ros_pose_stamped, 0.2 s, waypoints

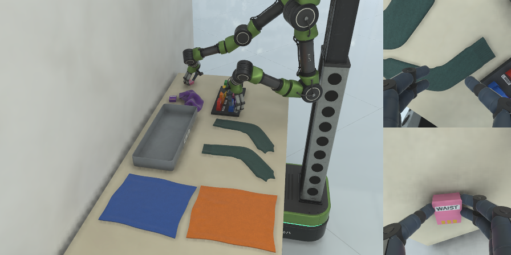R 703 -261 22, 27 -15 -95, 50 87 0, 36, tips 0 -26 145, 12 27 146, -12 27 147. L 345 243 157, 0 0 -100, 64 -77 0, 53, tips 0 36 145, 12 -35 146, -12 -34 146. Base. Camera 151 1810 1080, 22 -80 -55, -97 -23 -4
right_pose: {position: {x: 0.7025, y: -0.2614, z: 0.0217}, orientation: {x: 0.255, y: 0.954, z: -0.040, w: 0.150}}
right_gripper: {position: 0.0365}
right_thumb: {thumb_x: 0.0000, thumb_y: -0.0265, thumb_z: 0.1448}
right_index: {index_x: 0.0115, index_y: 0.0271, index_z: 0.1464}
right_middle: {middle_x: -0.0115, middle_y: 0.0270, middle_z: 0.1466}
left_pose: {position: {x: 0.3454, y: 0.2435, z: 0.1570}, orientation: {x: 0.940, y: 0.341, z: 0.000, w: 0.001}}
left_gripper: {position: 0.0533}
left_thumb: {thumb_x: 0.0000, thumb_y: 0.0358, thumb_z: 0.1453}
left_index: {index_x: 0.0115, index_y: -0.0346, index_z: 0.1464}
left_middle: {middle_x: -0.0115, middle_y: -0.0345, middle_z: 0.1464}
base: {forward: 0.0000, left: 0.0000, turn_left: 0.000}

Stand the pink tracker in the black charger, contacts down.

right_pose: {position: {x: 0.7029, y: -0.2613, z: 0.0260}, orientation: {x: 0.255, y: 0.954, z: -0.041, w: 0.150}}
right_gripper: {position: 0.0215}
right_thumb: {thumb_x: 0.0000, thumb_y: -0.0099, thumb_z: 0.1395}
right_index: {index_x: 0.0115, index_y: 0.0132, index_z: 0.1425}
right_middle: {middle_x: -0.0115, middle_y: 0.0131, middle_z: 0.1427}
left_gripper: {position: 0.0540}
left_thumb: {thumb_x: 0.0000, thumb_y: 0.0360, thumb_z: 0.1453}
left_index: {index_x: 0.0115, index_y: -0.0358, index_z: 0.1465}
left_middle: {middle_x: -0.0115, middle_y: -0.0348, middle_z: 0.1465}
base: {forward: 0.0001, left: -0.0001, turn_left: 0.000}
